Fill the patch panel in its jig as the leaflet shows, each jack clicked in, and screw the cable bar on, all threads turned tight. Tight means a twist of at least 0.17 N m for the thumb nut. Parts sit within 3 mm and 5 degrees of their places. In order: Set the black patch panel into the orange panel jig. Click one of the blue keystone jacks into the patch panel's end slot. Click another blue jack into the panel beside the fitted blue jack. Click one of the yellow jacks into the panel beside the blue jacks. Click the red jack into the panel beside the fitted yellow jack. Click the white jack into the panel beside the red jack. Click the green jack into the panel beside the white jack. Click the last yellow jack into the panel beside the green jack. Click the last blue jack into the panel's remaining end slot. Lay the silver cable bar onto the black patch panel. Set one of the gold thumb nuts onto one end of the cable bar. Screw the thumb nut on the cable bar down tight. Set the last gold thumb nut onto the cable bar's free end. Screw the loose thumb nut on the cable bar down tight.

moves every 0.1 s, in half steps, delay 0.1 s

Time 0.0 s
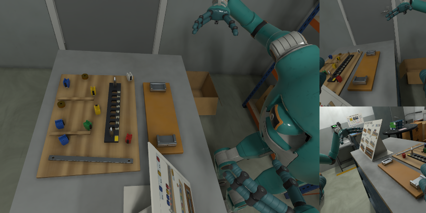C551 R566592418476516404406520527126t500425646i512574647m488574647e646618480 L566594287465520592592528528126t500575645i512426647m488426647e630641222

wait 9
Rt500501500i500499500m500499500
R500498500t500509500i500491500m500491500
R500496500t500512500i500488500m500488500
Rt500511500i500489500m500489500
Rt500508499i500490499m500490499
Rt500507500i500489500m500489500
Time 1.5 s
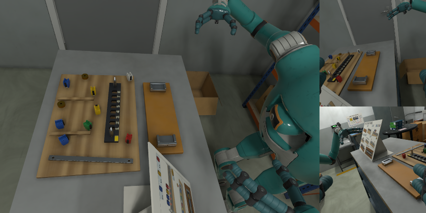C551 R566592418476516404406520527109t500436646i512562647m488562647e646618480 L566594287465520592592528528126t500575645i512426647m488426647e630641222

Rt500506500i500489500m500489500
Rt500506500i500488500m500488500
Rt500507500i500489497m500489497
Rt500507500i500489493m500489493
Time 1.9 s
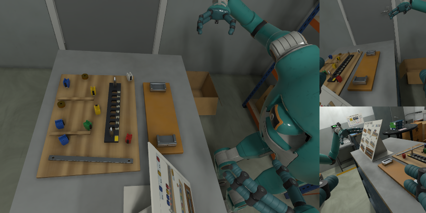C551 R566592418476516404406520527090t500444646i512550647m488550647e646618480 L566594287465520592592528528126t500575645i512426647m488426647e630641222

Rt500508500i500488487m500488487
R498502497500498496500t500509498i500495493m500495493
R495506491498498492500t500509494i500496493m500496493e488506500
R493510488497496488500t500509491i500498495m500498495e481510499
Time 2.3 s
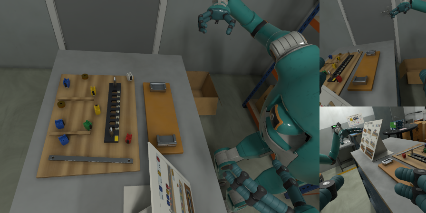C551 R566592418476516404406520527068t500451646i512536638m488536638e645617480 L566594287465520592592528528126t500575645i512426647m488426647e630641222

R491512484497496483500t500510488i500497496m500497496e474510499
R486514480498494480500t500505494e468510500
R486516476498492476500t500503495e461510500
R486518471499492470500t500501497e455510498
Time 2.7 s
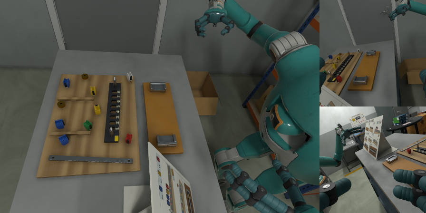C551 R564594415481516403408530523053t500464635i512533632m488533632e640620480 L566594287465520592592528528126t500575645i512426647m488426647e630641222

R484520468501492467500t500501502i500498499m500498499e452510498
R482522462503490466500t500499502i500500499m500500499e447508496
R483524459506490462500t500501500i500499500m500499500e441504495
R482526457508490458500t500501496i500501500m500501500e438504492
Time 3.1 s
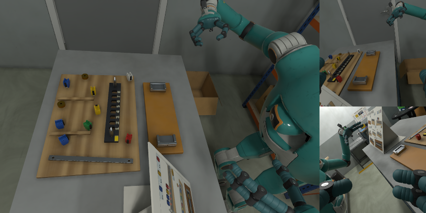C551 R561598409491519402416551517050t500465633i512532632m488532632e629622479 L566594287465520592592528528126t500575645i512426647m488426647e630641222

R480526454511492456500t500501497e434502490
R482524453516492456500e434496490
R483526452521494453500e430490488
R484528454526498453500e432484487
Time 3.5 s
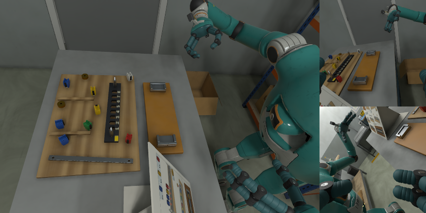C551 R557605398508527404438576517050t500466631i512533632m488533632e615622477 L566594287465521592592528528126t500575645i512426647m488426647e630641222

R484528456530500452500e434478486
R483528459533504453500e432472482
R482526464538508454500e437468484
R480526470543514454500e439462483
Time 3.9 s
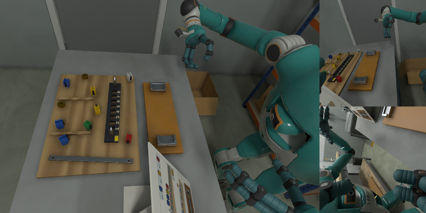C551 R554610389519540410464588531050t500466631i512533632m488533632e600617474 L566594287465521592592528528126t500575645i512426647m488426647e630641222

R478524478545520458500e446456483
R476524486547524461500e450450483
R475520496550530463500e455446482
R473518505550536466500
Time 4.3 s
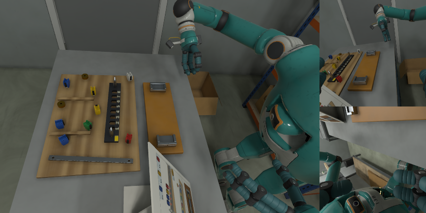C551 R549617384527559423498580560050t500466631i512533632m488533632e588608470 L566594287465520592592528528126t500575645i512426647m488426647e630641222

R470514513550542471500
R466510522550546475500e477442488
R467506531548552479500e486440492
R467500538544556481500e491442493
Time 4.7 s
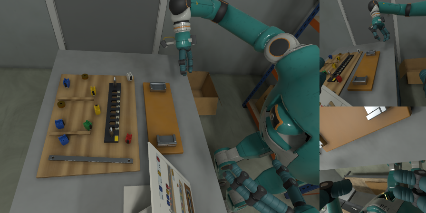C551 R542621386525580445539544581050t500466631i512533632m488533632e581596467 L566594287465520592592528528126t500575645i512426647m488426647e630641222

R466496545544558484500e494446494
R467492550540560488500e500448496 Le500500500
R470490555536562490500e505454497
R473486557533562492500e509458499
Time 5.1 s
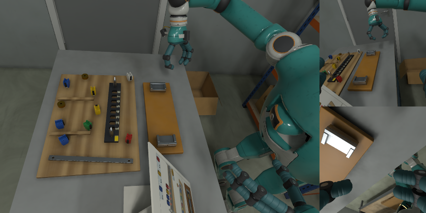C551 R536621395517591462571515568050t500466631i512533632m488533632e580584466 L566594287465520592592528528126t500575645i512426647m488426647e630641222

R476482558529560494500e513462502
R479482559526560496500e515462503
R483484558524558498500e515468503
R488482558521554500500e515472503
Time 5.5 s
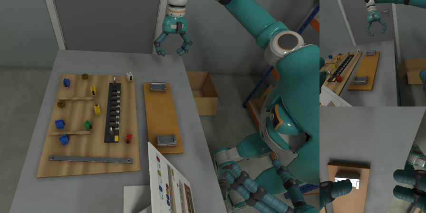C551 R530618408509597478595498531050t500466631i512533632m488533632e582576466 L566594287465520592592528528126t500575645i512426647m488426647e630641222

R488482555517552502500e516478504
R491484552514548501500e517482506
R495488547512544500500e515488505
R496488541512538500500e515490505
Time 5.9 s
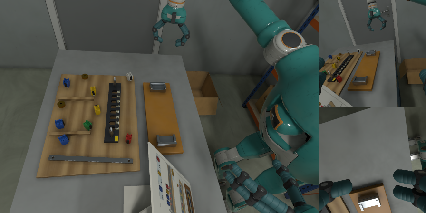C551 R527614421503600491599496486050t500466631i512533632m488533632e586571467 L566594287465520592592528528126t500575645i512426647m488426647e630641222

R498490536510534501500e514488504
R499492531508528502500
R501494525505522501500
R502496520503518501500
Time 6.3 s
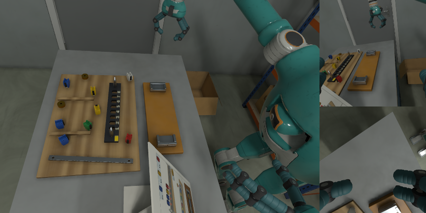C551 R526612430500600498592499460050t500466631i512533632m488533632e589569468 L566594287465520592592528528126t500575645i512426647m488426647e630641222

R500496512503512501500
R500498507503506501500
hold
hold
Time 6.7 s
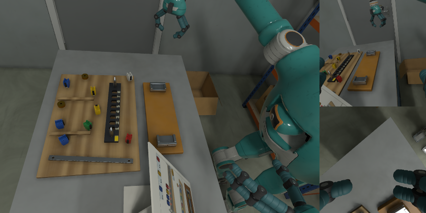C551 R526611433500600500588500452050t500466631i512533632m488533632e590568468 L566594287465520592592528528126t500575645i512426647m488426647e630641222

hold
B501499504
B502496515
B503492529
B505489541
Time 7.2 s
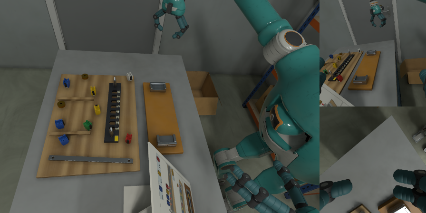C551 R525611431500600500588500453050t500466631i512533632m488533632e587568468 L567594285464520591591528530126t500575645i512426647m488426647e632641222

B507486552
B508484562
B509483569
B510482573
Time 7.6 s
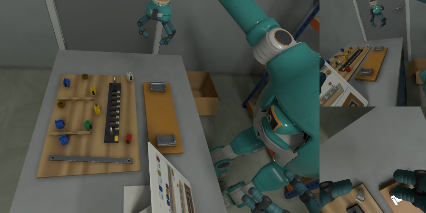C551 R512611418500600500593500464050t500466631i512533632m488533632e566568460 L572594278453520586587528541126t500575645i512426647m488426647e647641224

B510481575
B510481574
B509482570
B508484564
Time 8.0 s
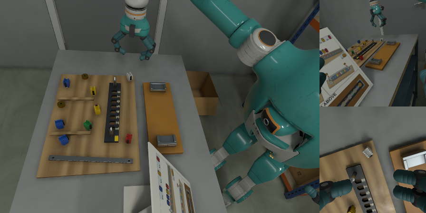C551 R492611386500600500599500489050t500466631i512533632m488533632e537568443 L584594266433520571574528562126t500575645i512426647m488426647e668641231

B507486556
B506488546
B504491534
B502495521
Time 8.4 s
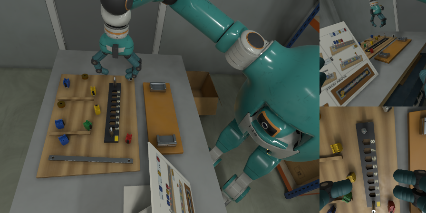C551 R483611364500600500600500505050t500466631i512533632m488533632e517568426 L594594260422520560563528572126t500575645i512426647m488426647e684641240

B501498508
hold
hold
hold
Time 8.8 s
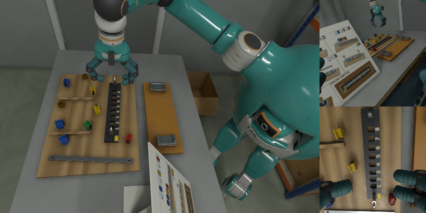C551 R482611357500600500600500510050t500466631i512533632m488533632e514568422 L597594259420520556559528576126t500575645i512426647m488426647e687641242

hold
R500502500
R500510500
R500522500
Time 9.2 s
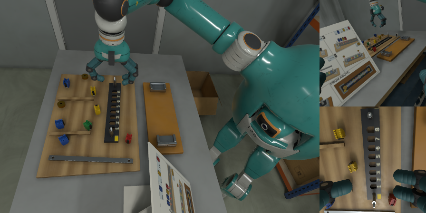C551 R482611357500600500600500510050t500466631i512533632m488533632e514568422 L597594259420520556559528576126t500575645i512426647m488426647e687641242

R500544500
R500562500
R500566500
R500558500
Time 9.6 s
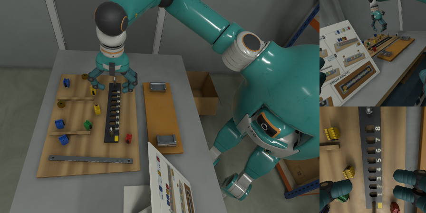C551 R482622357500600500600500510050t500466631i512533632m488533632e514569423 L597594259420520556559528576126t500575645i512426647m488426647e687641242

R500538500
R500518500
R500516500
R500522500
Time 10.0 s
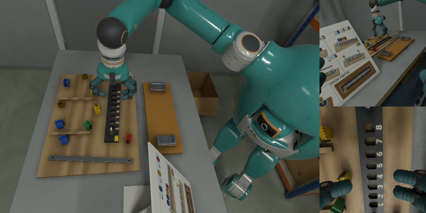C551 R481629357500600500600500510050t500466631i512533632m488533632e514570424 L597594259420520556559528576126t500575645i512426647m488426647e687641242

R500524500
R500518500500498500500
R501510502
hold
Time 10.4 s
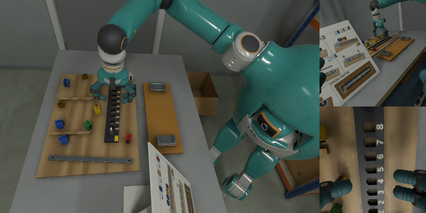C551 R481634357500600500599500510050t500466631i512533632m488533632e514571424 L597594259420520556559528576126t500575645i512426647m488426647e687641242

hold
hold
R498510501
R498520501499502498500
R498534504
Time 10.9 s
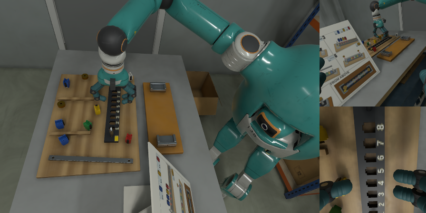C551 R481635357500600500599500510050t500466631i512533632m488533632e514571424 L597594259420520556559528576126t500575645i512426647m488426647e687641242

R497540506500502500500
R499530505500502500500
R499514503
R500510500
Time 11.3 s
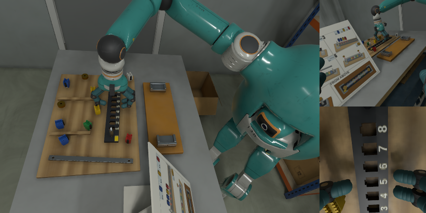C551 R481642358500600500600500509050t500466631i512533632m488533632e514572424 L597594259420520556559528576126t500575645i512426647m488426647e687641242

R500516500
R500520500
R500516500
R500510500
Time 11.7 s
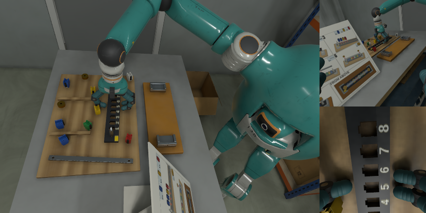C551 R481645358501600500600499508050t500466631i512533632m488533632e513573424 L597594259420520556559528576126t500575645i512426647m488426647e687641242

hold
Ri500500501m500500501
Rt500505499i500494500m500495500
hold
Ri500495499m500495499
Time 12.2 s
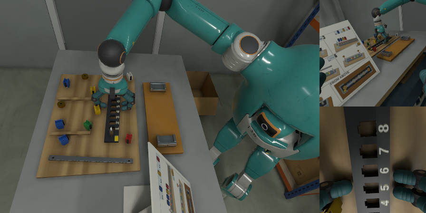C551 R481645358500600500600500508050t500466630i512533631m488533631e513573424 L597594259420520556559528576126t500575645i512426647m488426647e687641242

Rt500498501i500494500m500495500
Rt500497501i500499500m500495500
Rt500503500m500499500
Rt500506498i500499499m500499499
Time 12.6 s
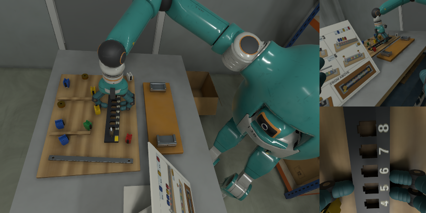C551 R481645358501600500600499508042t500468630i512528631m488527631e513573424 L597594259420520556559528576126t500575645i512426647m488426647e687641242

Rt500508498i500498499m500499499
Rt500506498i500497499
Rm500497500
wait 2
R499502505
R499502510
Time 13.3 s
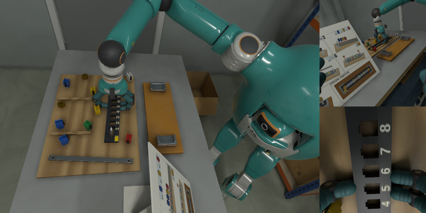C551 R481646358501600500600499508040t500471629i512528630m488528630e513573424 L597594259420520556559528576126t500575645i512426647m488426647e687641242

R498502513
R499502514t500503500i500497500m500498500
R499502510t500501500i500499500m500499500
Rt500499500i500501500m500501500
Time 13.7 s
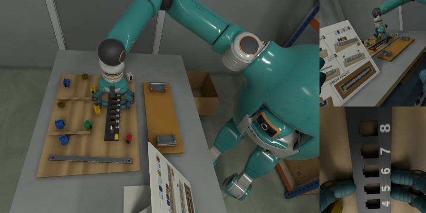C551 R481645360501600500600499508040t500471629i512528630m488528630e514572425 L597594259420520556559528576126t500575645i512426647m488426647e687641242

Rt500498500i500502500m500502500
Rt500497500i500504501m500504501
Rt500496501i500504502m500504502
Rt500497502i500504503m500504503
Rt500497502i500504503m500504503
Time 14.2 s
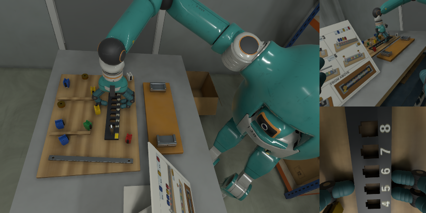C551 R481645360500600500600500508044t500469629i512530630m488530630e514572425 L597594259420520556559528576126t500575645i512426647m488426647e687641242

R502502499i500504503m500504503
R502498492i500504503
R502494483i500504502m500504502
R501496486
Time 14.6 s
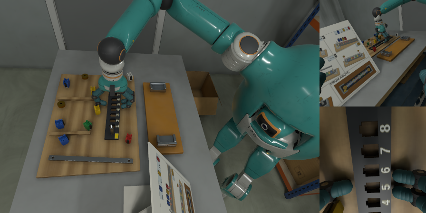C551 R481645360501600500600499508050t500466631i512533633m488533633e514572425 L597594259420520556559528576126t500575645i512426647m488426647e687641242

R500498493m500500499
Ri500499499m500499499
hold
Rt500501500i500499500
R500502500t500501499i500499499m500499499
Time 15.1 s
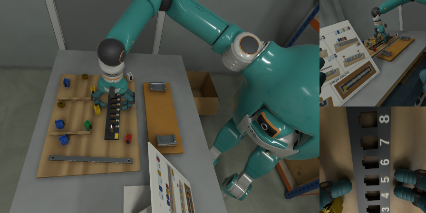C551 R481644358501600500600499508052t500465632i512534633m488534633e513573424 L597594259420520556559528576126t500575645i512426647m488426647e687641242

R500506500501502502500i500499499
R500508500
R502506499
R500506500
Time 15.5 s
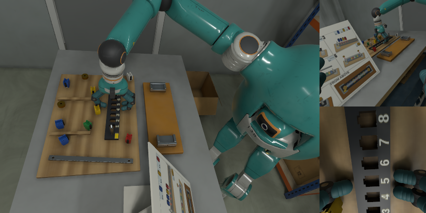C551 R481645358500600500600500508049t500466631i512533631m488533631e513573424 L597594259420520556559528576126t500575645i512426647m488426647e687641242

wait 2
Rt500503499i500495500m500496500
Rt500504499i500495499m500495499
hold
Ri500495500m500495500
Rt500497501i500495500m500495500
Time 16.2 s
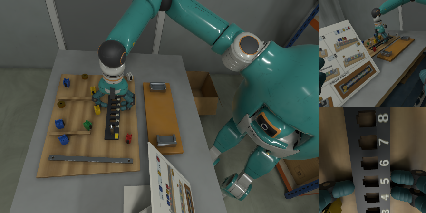C551 R481645358500600500600500508044t500469630i512530631m488530631e513573424 L597594259420520556559528576126t500575645i512426647m488426647e687641242

Rt500503499i500499500m500500501
Rt500507498i500499499m500498499
Rt500511496i500497498m500497498
Rt500511496i500494498m500494498
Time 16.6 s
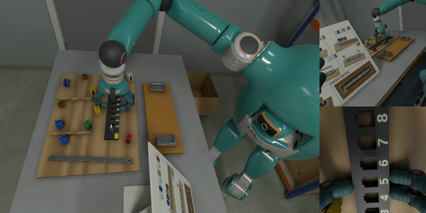C551 R481645358500600500600500508042t500469630i512527631m488527631e513573424 L597594259420520556559528576126t500575645i512426647m488426647e687641242

hold
Rm500493498
Rt500508497
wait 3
R500500500
R500498500
hold
R500496500
R500494500
R499490498
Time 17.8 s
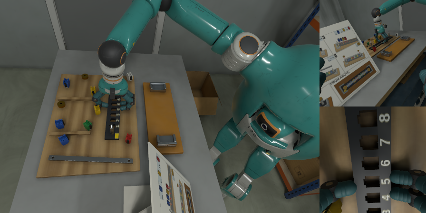C551 R481645358500600501600500508039t500472629i512528630m488528630e513573424 L597594259420520556559528576126t500575645i512426647m488426647e687641242

R499486498
R500478500
R503468501
R514454501
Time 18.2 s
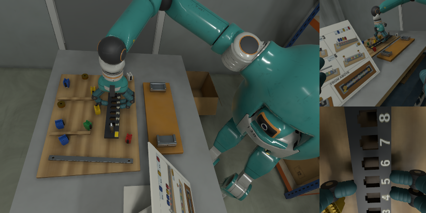C551 R481642358500600500600500508039t500472629i512528630m488528630e513573424 L597594259420520556559528576126t500575645i512426647m488426647e687641242

R530446499500498500500
R550460498
R569482499499498498500
R587496498499498498500
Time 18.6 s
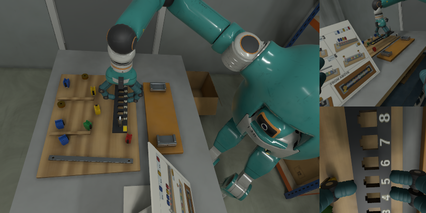C551 R489633358499600500600501509039t500472629i512528630m488528630e516570427 L597594259420520556559528576126t500575645i512426647m488426647e687641242

R598498498500496500500
R601498499
R596500497499498498500
R580504497
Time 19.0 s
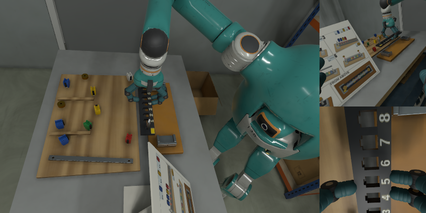C551 R507633357499600500599501511039t500472629i512528630m488528630e519568431 L597594259420520556559528576126t500575645i512426647m488426647e687641242

R562508499501498497500
R541506499
R522502499499498498500
R509500499
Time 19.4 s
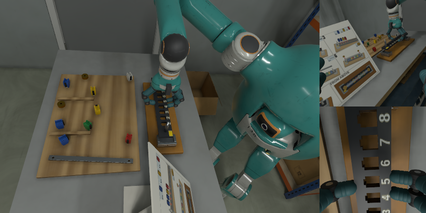C551 R522634357499600500599500512039t500472629i512528630m488528630e520567431 L597594259420520556559528576126t500575645i512426647m488426647e687641242

hold
hold
R502502499500500504500
R503506498502500511500
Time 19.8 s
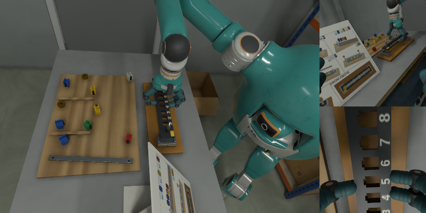C551 R522634357499600500599501512039t500472629i512528630m488528630e520567431 L597594259420520556559528576126t500575645i512426647m488426647e687641242

R505508497503500512500
R503508498503502512500
R502510499
R502510499499500503500
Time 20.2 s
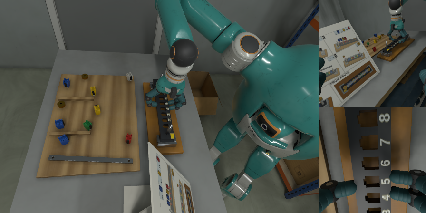C551 R523636357491600502599509512039t500472629i512528630m488528630e518568429 L597594259420520556559528576126t500575645i512426647m488426647e687641242

R501506497
R500502496
R500504496497500499500
R502506499495500499500
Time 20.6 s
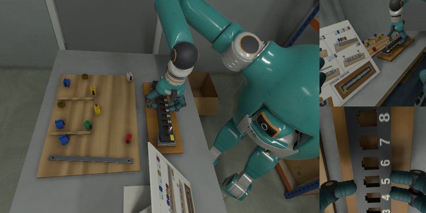C551 R523638356490600501599510512039t500472629i512528630m488528630e517569428 L597594259420520556559528576126t500575645i512426647m488426647e687641242

R504504500495500499500
R504500500498500497500
R503502501500500493500
R502504499502500487500
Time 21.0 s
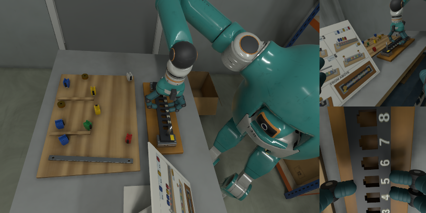C551 R523639356492600499599508512039t500472629i512528630m488528630e519568430 L597594259420520556559528576126t500575645i512426647m488426647e687641242

R502506499502500487500
R500508500501500490500
R501508502
R501504502501500497500
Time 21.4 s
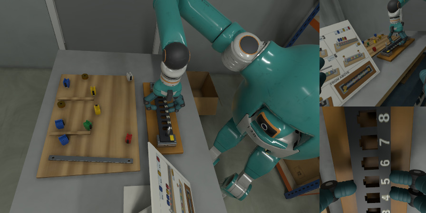C551 R523640356500600499599500511039t500472629i512528630m488528630e518568430 L597594259420520556559528576126t500575645i512426647m488426647e687641242

R500502500
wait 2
Rt500506498i500495498m500495498
Rt500502500i500498500m500498500
Rt500499500i500501500m500501500
Rt500498500i500502500m500502500
Rt500497500i500503500m500503500
Rt500496502i500504502m500504502
